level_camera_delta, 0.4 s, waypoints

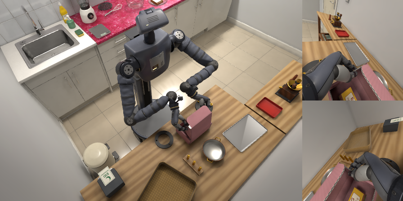R 170 1061 510, 73 53 -44, -57 12 -81, 0, tips 16 40 125, 21 55 125, 4 54 125, -13 51 122, -28 51 109. L 322 1060 625, 21 53 -82, -94 -12 -32, 0, tips 15 -37 124, 21 -51 126, 4 -51 124, -12 -49 122, -28 -50 109. Base. Camera 1220, -4 82 57, 100 5 0

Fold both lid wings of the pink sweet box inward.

R489523518473499479501t500518493i500493497m500494497r501495498l500500500 L485523516473500480500t501482493i500507497m500502499r501503499l500500500 B500500500
